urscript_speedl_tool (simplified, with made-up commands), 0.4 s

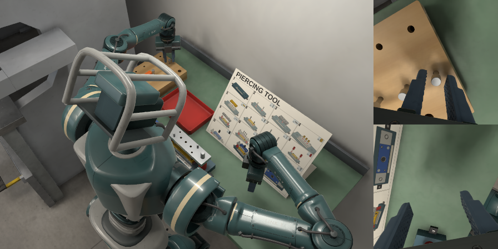R 198 1008 526, 1 100 0, -31 0 -95, 66. L -107 1082 1198, 0 100 1, 100 0 4, 26. Base. Camera 1160, -2 80 60, 100 2 0

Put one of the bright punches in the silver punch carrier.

right: speedl(in_tool([0.000, 0.000, 0.000, 0.00, 0.00, 0.00]), a=5)
right: rq_move(102)
left: speedl(in_tool([0.000, 0.000, 0.000, 0.00, 0.00, 0.00]), a=5)
left: rq_move(255)
set_base([0.000, 0.000, 0.000])
